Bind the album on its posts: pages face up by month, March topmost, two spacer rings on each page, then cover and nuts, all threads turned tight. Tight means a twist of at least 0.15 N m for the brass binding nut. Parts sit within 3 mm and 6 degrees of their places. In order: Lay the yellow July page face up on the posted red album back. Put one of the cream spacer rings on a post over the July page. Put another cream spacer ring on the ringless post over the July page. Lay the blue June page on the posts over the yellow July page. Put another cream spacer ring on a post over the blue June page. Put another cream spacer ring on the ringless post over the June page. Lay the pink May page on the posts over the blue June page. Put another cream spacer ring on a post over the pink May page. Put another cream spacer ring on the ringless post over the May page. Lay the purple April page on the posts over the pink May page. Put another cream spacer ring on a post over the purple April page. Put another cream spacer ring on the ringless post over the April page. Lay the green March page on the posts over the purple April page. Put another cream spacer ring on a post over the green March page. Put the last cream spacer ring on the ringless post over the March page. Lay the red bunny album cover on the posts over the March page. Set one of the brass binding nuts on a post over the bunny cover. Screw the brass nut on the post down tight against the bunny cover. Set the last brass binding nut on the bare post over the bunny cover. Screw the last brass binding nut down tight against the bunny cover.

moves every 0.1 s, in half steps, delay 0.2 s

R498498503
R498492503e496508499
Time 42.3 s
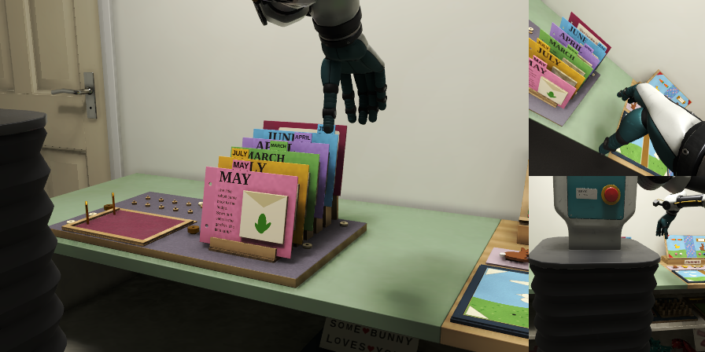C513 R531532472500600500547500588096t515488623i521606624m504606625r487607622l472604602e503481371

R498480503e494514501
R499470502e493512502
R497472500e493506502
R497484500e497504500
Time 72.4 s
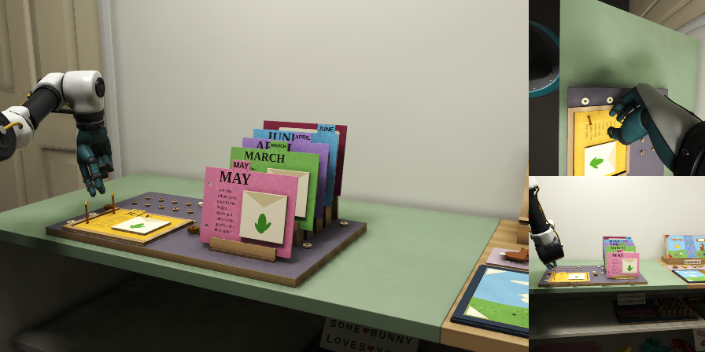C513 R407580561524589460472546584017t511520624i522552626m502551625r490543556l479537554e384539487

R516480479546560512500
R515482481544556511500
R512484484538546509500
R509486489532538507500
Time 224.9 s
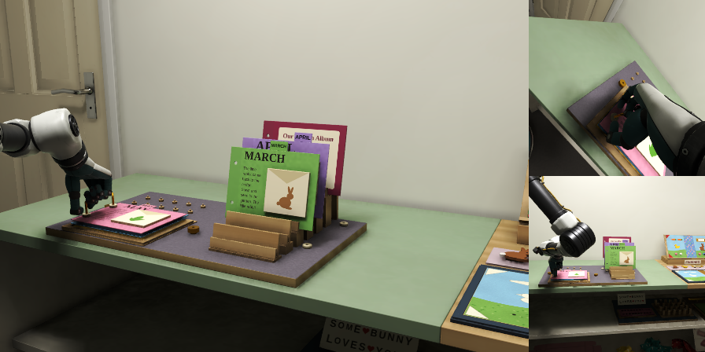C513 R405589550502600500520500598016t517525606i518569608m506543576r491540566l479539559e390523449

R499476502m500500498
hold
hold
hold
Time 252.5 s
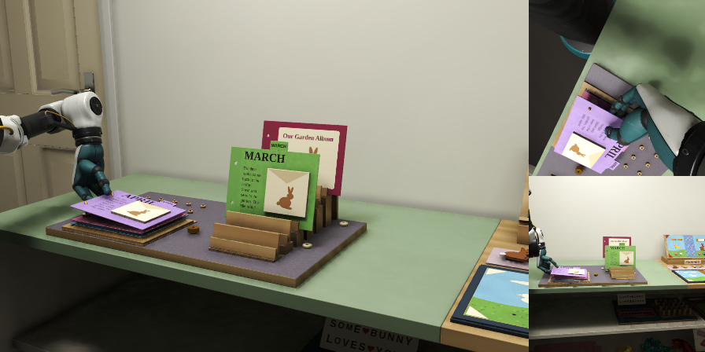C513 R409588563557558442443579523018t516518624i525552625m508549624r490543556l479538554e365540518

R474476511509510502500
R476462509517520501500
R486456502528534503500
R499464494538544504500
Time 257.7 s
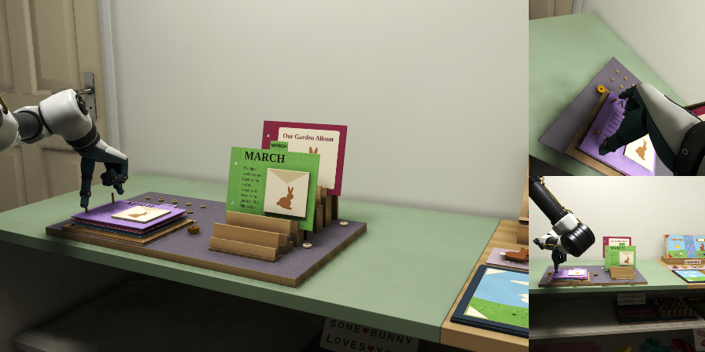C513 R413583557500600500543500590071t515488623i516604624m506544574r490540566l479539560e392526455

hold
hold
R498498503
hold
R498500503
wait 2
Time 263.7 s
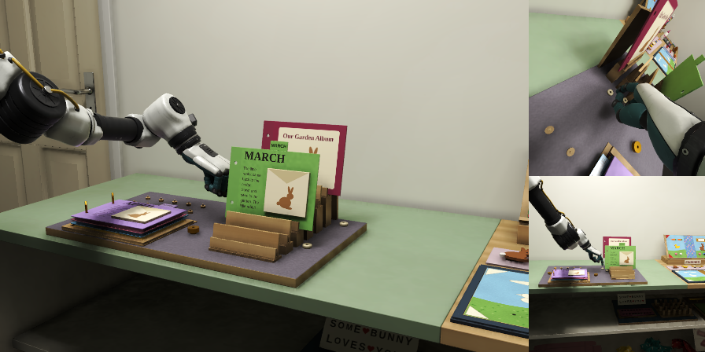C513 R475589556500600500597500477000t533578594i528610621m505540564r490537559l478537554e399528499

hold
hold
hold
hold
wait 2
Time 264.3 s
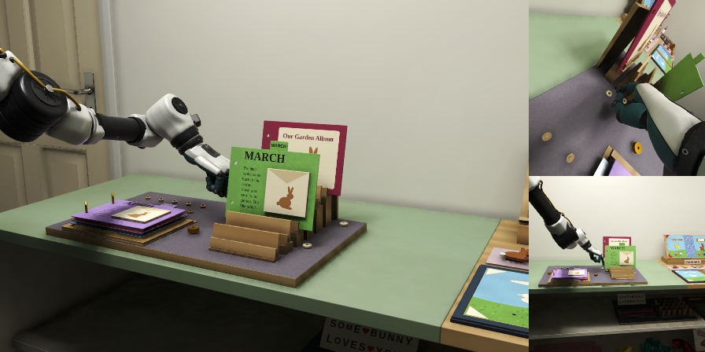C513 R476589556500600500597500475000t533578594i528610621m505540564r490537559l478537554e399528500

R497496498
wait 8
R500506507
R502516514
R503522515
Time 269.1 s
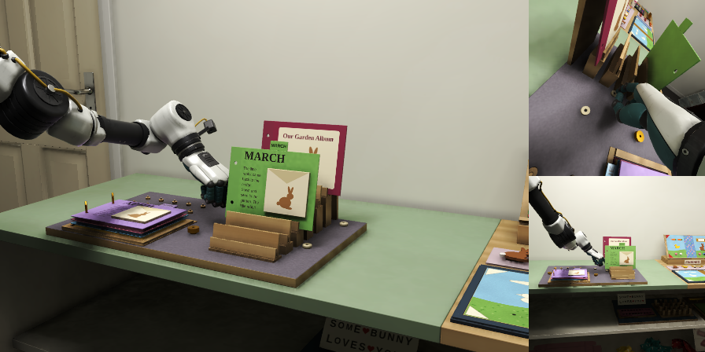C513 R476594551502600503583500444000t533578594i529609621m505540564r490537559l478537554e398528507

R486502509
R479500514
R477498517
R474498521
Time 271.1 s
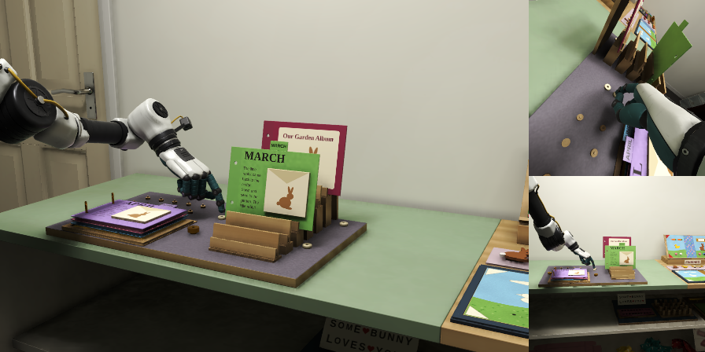C513 R463591564502600503587500450000t533578594i528608622m505540564r490537559l478537554e392531509

R550476470497448500500
R533482480500464500500
R521486489500478500500
R509490494500488500500
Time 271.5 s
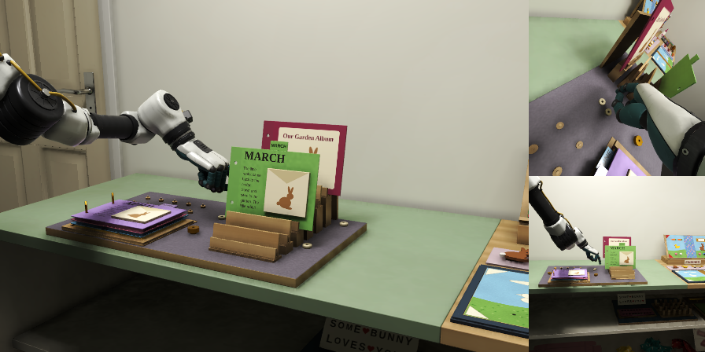C513 R473586558500600500599500484000t533578594i529610622m505540564r490537559l478537554e400528496

hold
hold
hold
Rt500498502i499500500
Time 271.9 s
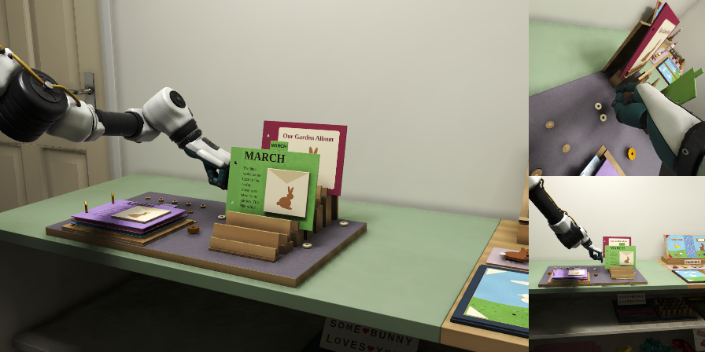C513 R476585557500600500600500491000t533578594i529610621m505540564r490537559l478537554e402527494

Rt499484516i496499501m500500501
Rt493453531i492498502m501501505r500501501l501501501
Rt488430529i491495503m501501506r500502504l501501503
Rt487428514i493496502m501503508
Rt488456501i493497500m500503506r500500503l500501504
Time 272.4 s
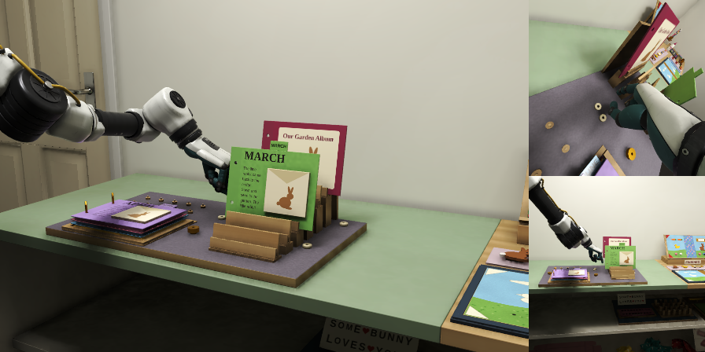C513 R476585557500600500600500491020t528539624i522608623m506541568r490538560l478538555e402527494

Rt493474495r500500502l500501503
Rt496488497r500500502l501500501
Rl501500501
Rr500501501
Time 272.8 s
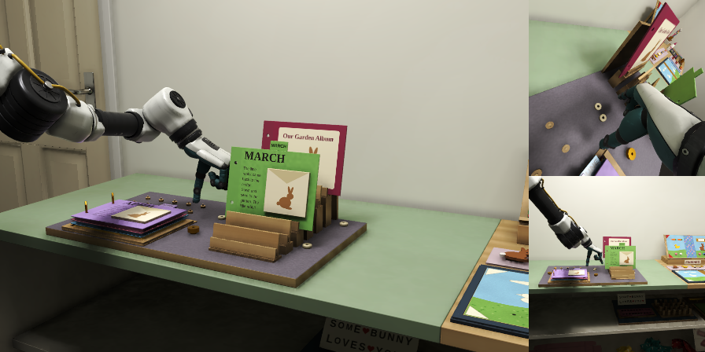C513 R476585557500600500600500491067t516491624i515601625m506544574r490539564l478539559e402527494

Rt500501500i500499500r500501502
R497498500t500513501i500489500
R497500500t500516500
R498504499t500515497
R498508499t499511491i500492489
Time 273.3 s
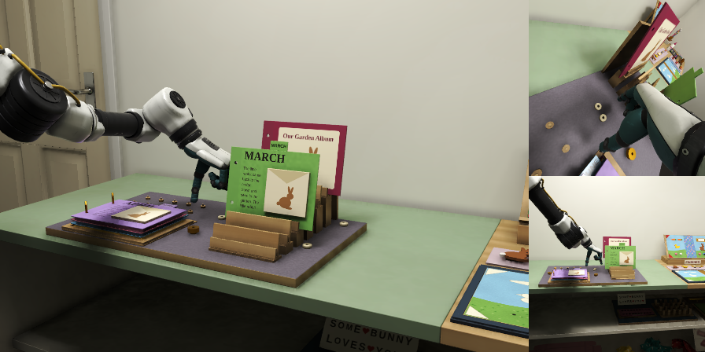C513 R475586557500600500600500491054t516498624i515591626m506544574r490540566l479539560e402527494

R498512499t500512484i501488482
R497516500t501511486i501490484
R497516500t501512490i501491491
R497514500t501511496i501491498
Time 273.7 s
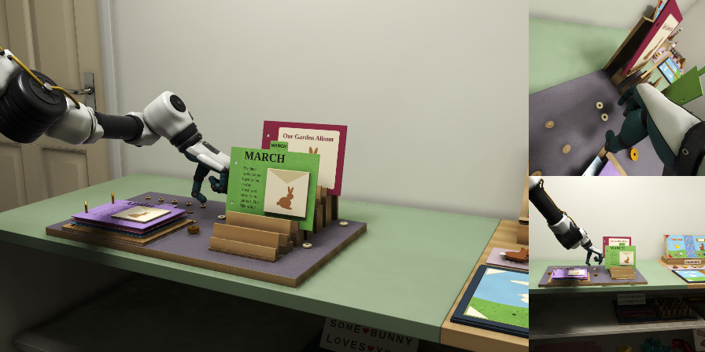C513 R476588557500600500600500491032t516514610i516578610m506544574r490540566l479539560e401528495

R498510499t500503499i501496499r500501499
R498506499t500506498i501493497m500500497r500501498l500501498
Rt500500501i500498500m500499500r499500500l500501500
Rt500501500i500498501m500500501r500500501
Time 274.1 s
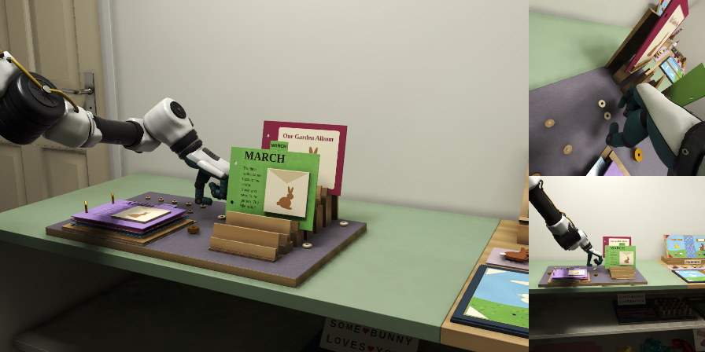C513 R476591557500600500600500491020t517523606i517571607m506544574r490540565l479539559e400528496

Rr500500501l500500501
Rt501505498i501494498m500500499r500500499l500500499
Rt501500500i500499500m500501500r499500500l500499500
Rt501504500i501496499m500500498r500500499l500500499
Rt500499501i500503501m500500501r500500501l500500501
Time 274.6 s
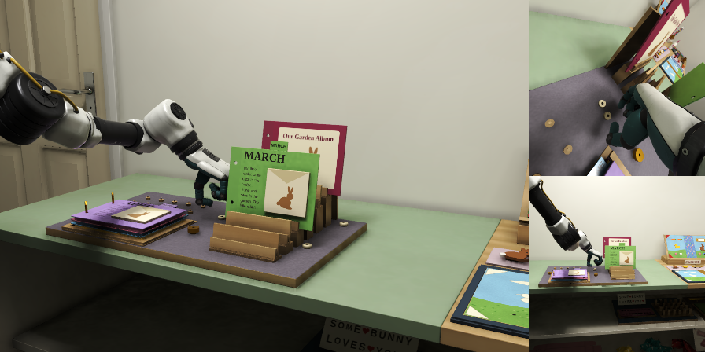C513 R476591557500600500600500491014t517526605i517566607m506543574r490540565l479539559e400528496

hold
Ri499503501
hold
R497498500
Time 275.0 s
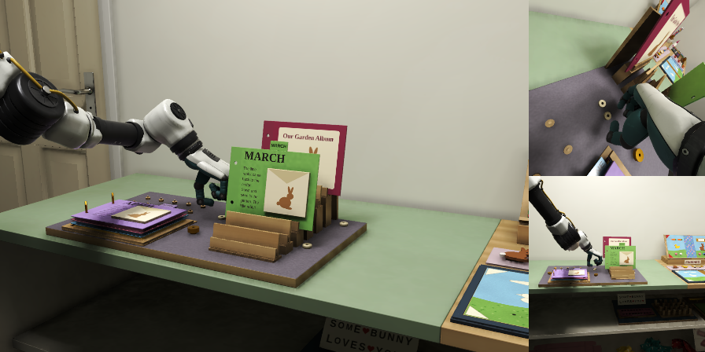C513 R476591557500600500600500491015t517526606i517569608m506543574r490540566l478539560e400528496

R499506502
R501516506
R502526507500502500500
R502532507
R501526506
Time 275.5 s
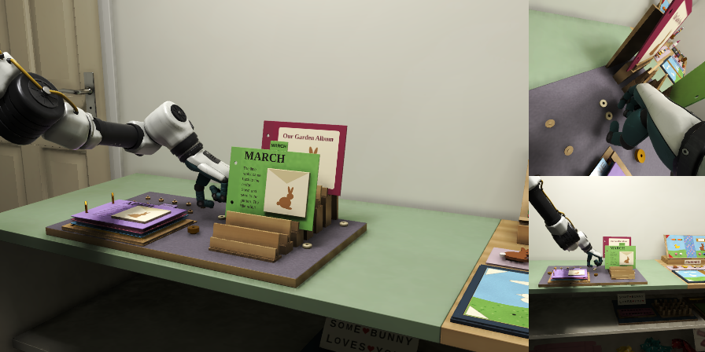C513 R476595558500600500600500491016t517526606i517569608m506543574r490540566l478539560e398529500

R499516502
R498506499
hold
hold
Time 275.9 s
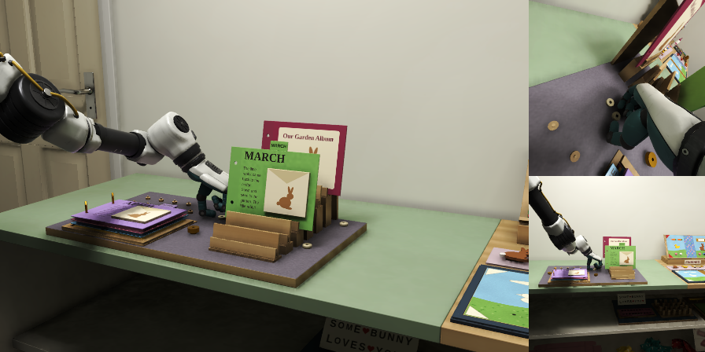C513 R476599558500600500600500490016t517526606i517569608m506543574r490540566l478539560e397529504

Rt500505500i500495500
hold
hold
Ri500495500
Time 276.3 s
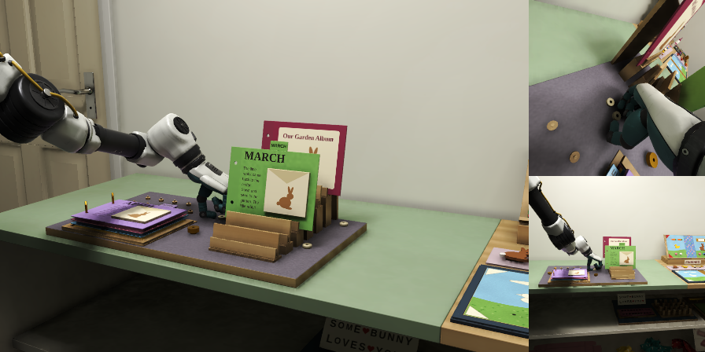C513 R477599558500600500600500490011t517529606i517565608m506543574r490540566l478539560e397529504

Rt500501500i500495500
Rt500501500
Rt500503500i500495500
Rt500504500i500495500
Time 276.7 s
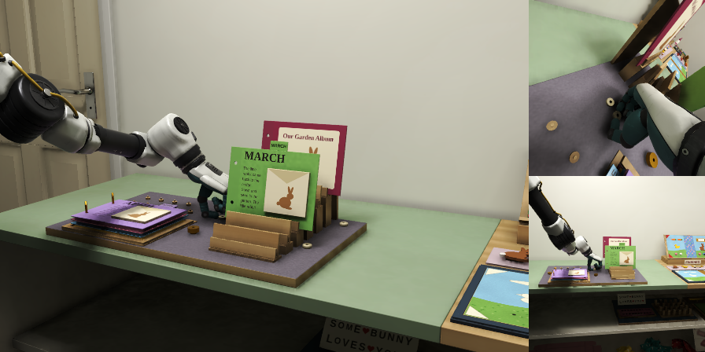C513 R477599558500600500600500490006t517531606i518561608m506543574r490540566l478539560e397529504

Rt500501499i500498499m500500499r500500499l501500499
Rm500500497r500500497l501500497
hold
Rt501503499i501497499m500500497r500500497
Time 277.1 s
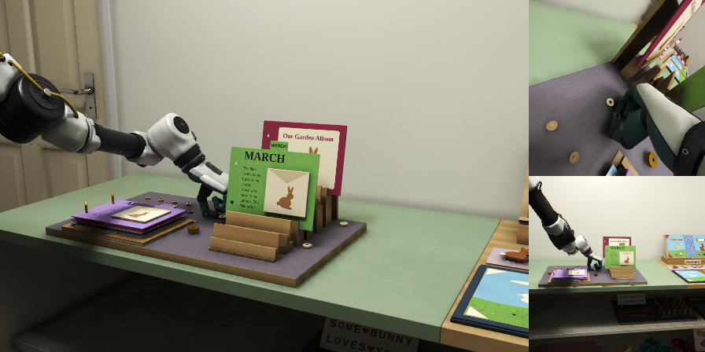C513 R477599558500600500600500490005t517531606i518560608m506543573r490540565l479539559e397529504

Rm500500497r500501498l500501498
R497496500
hold
hold
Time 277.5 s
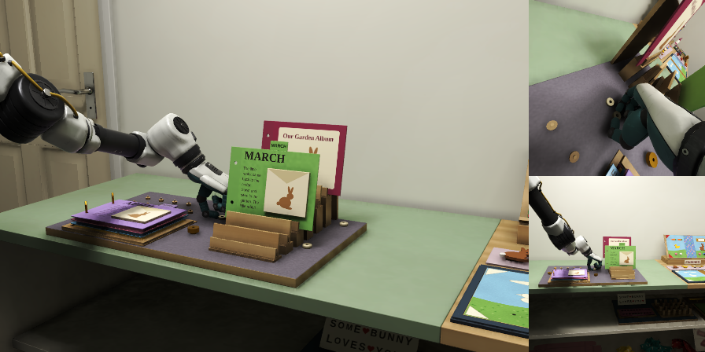C513 R477599558500600500600500490005t518532606i519560608m506543569r490541562l479540556e397529503

R497494500
R497488500
R498476499
R493462500
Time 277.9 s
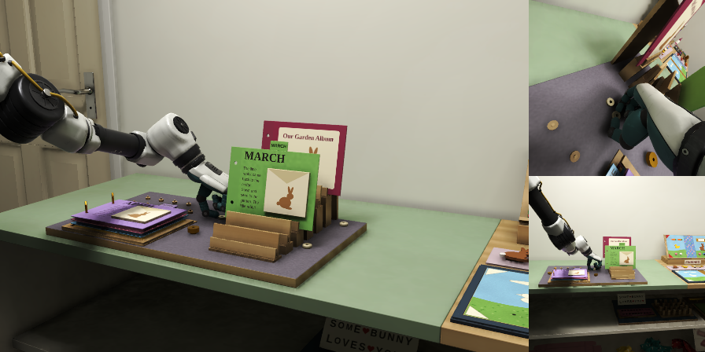C513 R476598558500600500600500490004t518532606i519560608m506543569r490541562l479540556e397529503

R466454504500496500500
R433452512500492500500
R402462513500488500500t500501499i500497498m500500499r500500499l500500499
R383468514500484500500
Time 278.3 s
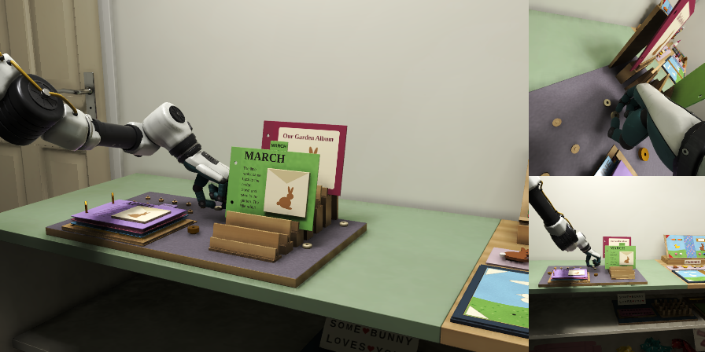C513 R471591559500600500600500493004t518532606i519560608m506543569r490541562l479540556e398530496

R371478510499482502500
R369480510499480502500
R369480510499480502500
R371480510500480500500
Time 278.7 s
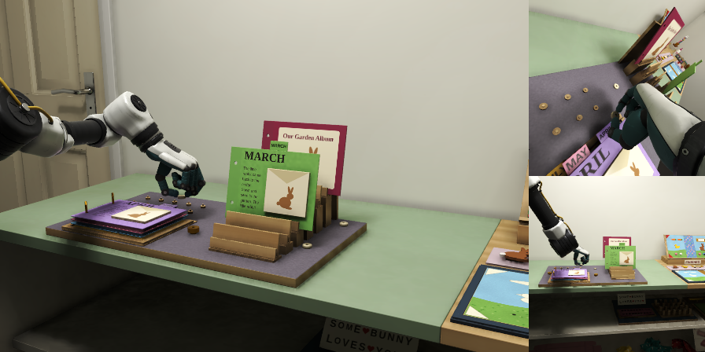C513 R448586562500600500600500504004t518532606i518560608m506543568r490541561l478540555e390536486

R383482508500482500500
R397486507500482500500
R415488506499486502500
R434490505499490502500
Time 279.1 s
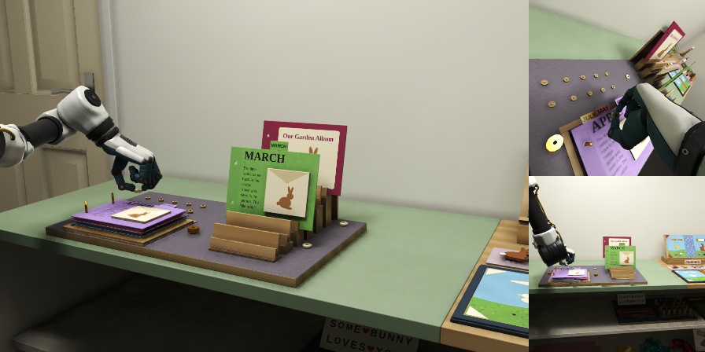C513 R426583563501600500599499516004t518532606i518560608m506543568r490541561l478540555e375542483

R454492505499492502500
R470494503
R486496502
hold
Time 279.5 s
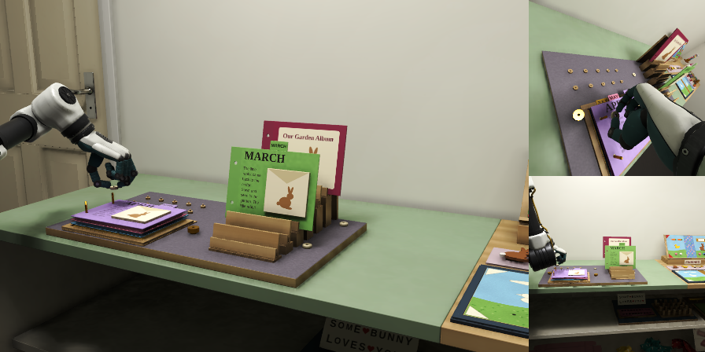C513 R416582564500600499598500522004t518532606i518560608m506543568r490541561l478540555e366544483

hold
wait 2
R498498503
hold
hold
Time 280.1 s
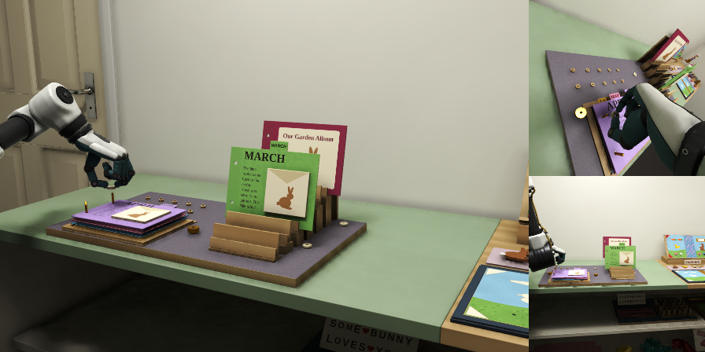C513 R415582564500600499598500522004t518532606i518560608m506543568r490541561l478540555e366545483

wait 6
R495502506
R494506511
R495510514
R497512510
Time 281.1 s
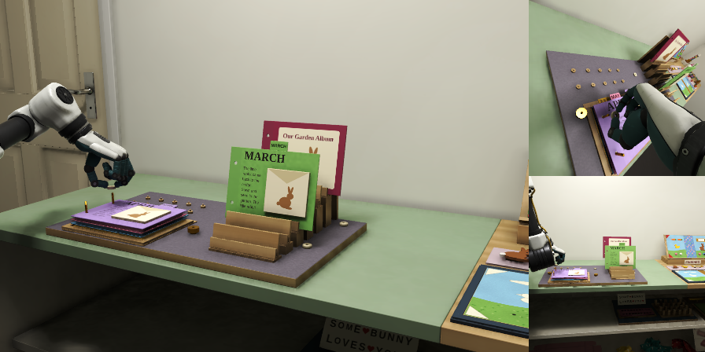C513 R415583565500600499598500522004t518532606i518560608m506543568r490541561l478540555e365545484

R501512506
R502510501
R500508500t499501500
R498506499
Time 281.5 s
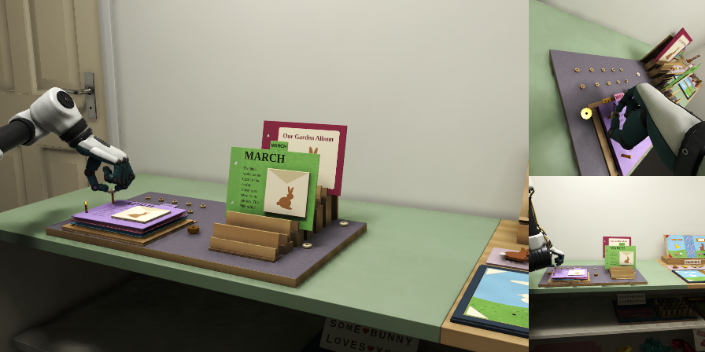C513 R415585566500600499598500522004t518532606i518560608m506543568r490541561l478540555e364545485

R497502500
hold
hold
R499498502506500502500
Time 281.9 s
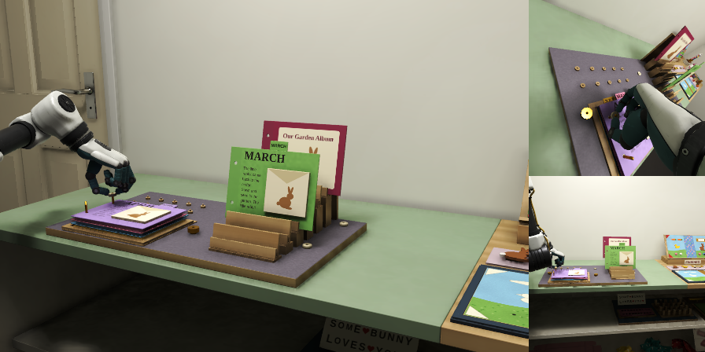C513 R415587566500600499598500522004t517532607i518559607m506543568r490541561l478540555e364545485

R499498502510500503500
R497500500513500503500
R497500498512500501500
R497502498513500503500
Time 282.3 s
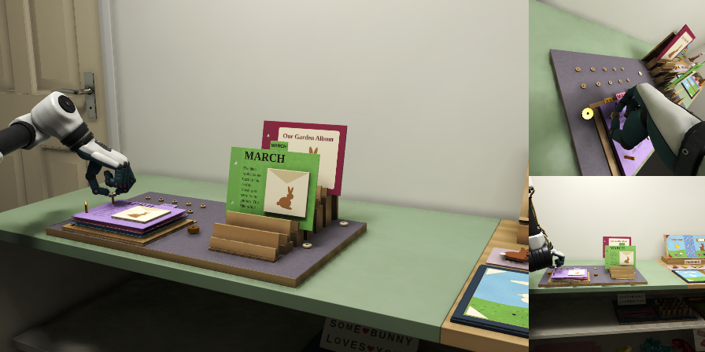C513 R415587567499600505598500522004t517532607i518559607m506543568r490541561l478540555e365545483

R500502497512500501500
R500508497509500502500
R500512500
R499516502
